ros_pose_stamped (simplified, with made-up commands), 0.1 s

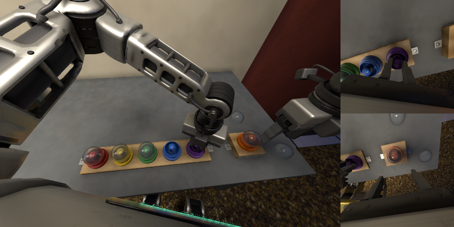R 310 -250 158, 0 1 -100, 30 -95 -1, 74. L 296 -50 59, 0 0 -100, -26 -97 0, 26. Base. Head 10 51. Camera 115 13 431, 62 11 -77, 18 -98 0
right_pose: {position: {x: 0.3104, y: -0.2500, z: 0.1576}, orientation: {x: -0.988, y: -0.152, z: 0.001, w: 0.003}}
right_gripper: {position: 0.0739}
left_pose: {position: {x: 0.2959, y: -0.0499, z: 0.0591}, orientation: {x: -0.991, y: 0.132, z: 0.000, w: 0.001}}
left_gripper: {position: 0.0259}
base: {forward: 0.0000, left: 0.0000, turn_left: 0.000}
head: {pan: 0.176, tilt: 0.885}

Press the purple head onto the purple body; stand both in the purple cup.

left_pose: {position: {x: 0.2959, y: -0.0500, z: 0.0593}, orientation: {x: -0.991, y: 0.132, z: 0.000, w: 0.001}}
left_gripper: {position: 0.0357}
head: {pan: 0.173, tilt: 0.883}
